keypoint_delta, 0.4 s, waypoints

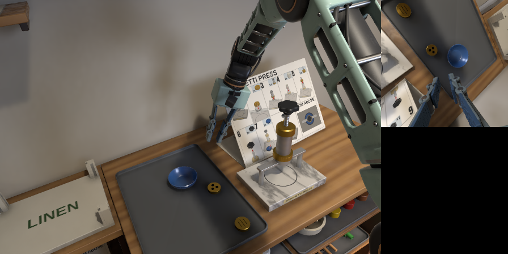R 30 509 710, -34 94 -1, -93 -34 -11, 23. Base. Camera 679, -5 55 83, 100 10 0

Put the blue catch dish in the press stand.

R451575479478495491489493490 B500500500
